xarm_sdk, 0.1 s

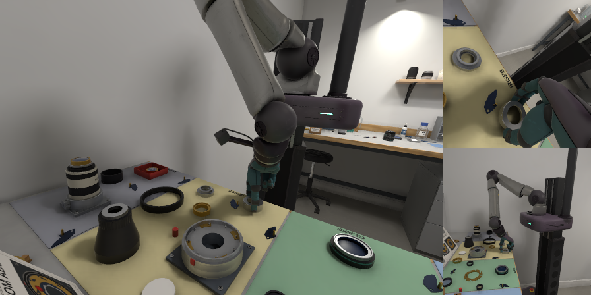R 255 -64 18, 10 2 -99, -98 -18 -10, 48, tips 15 12 125, 24 74 126, 7 76 125, -10 40 66, -22 39 59. Base. Camera 727 -28 281, -93 -26 -26, -28 96 6
arm.set_servo_cartesian([254.7, -64.0, 18.1, -174.0, 0.1, -79.7])
arm.set_gripper_position(424)
arm.move_thumb(14.6, 12.4, 124.6)
arm.move_index(24.0, 74.5, 125.7)
arm.move_middle(6.6, 76.2, 125.3)
arm.move_ring(-9.6, 40.1, 65.8)
arm.move_little(-21.6, 39.3, 59.3)
base.move(0.0, 0.0, 0.0)

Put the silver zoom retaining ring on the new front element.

arm.set_servo_cartesian([254.6, -64.1, 18.2, -174.0, 0.1, -79.7])
arm.set_gripper_position(265)
arm.move_thumb(16.6, 36.4, 120.6)
arm.move_index(23.0, 66.5, 123.7)
arm.move_middle(5.6, 65.2, 122.3)
arm.move_ring(-9.6, 40.1, 62.8)
arm.move_little(-20.6, 39.3, 57.3)
